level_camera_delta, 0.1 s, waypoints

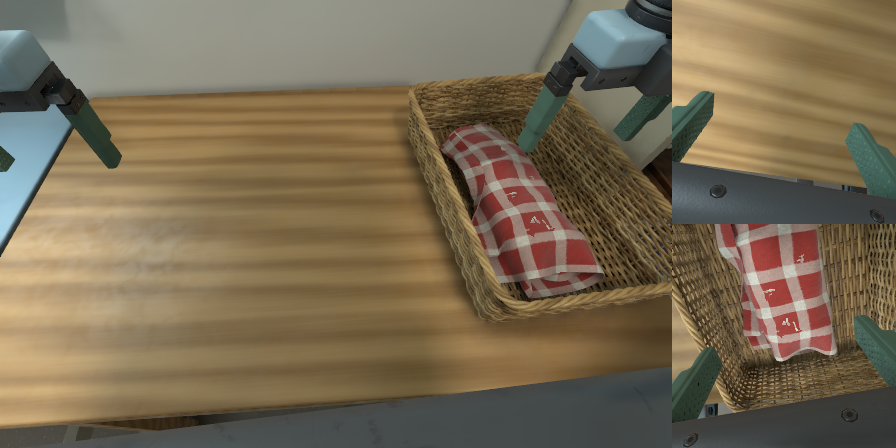R 275 252 295, 1 100 0, 99 -1 15, 110. L -308 258 264, 1 100 0, 100 -1 3, 110. Base. Camera 440, 0 83 56, 100 0 0

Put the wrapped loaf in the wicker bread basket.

done
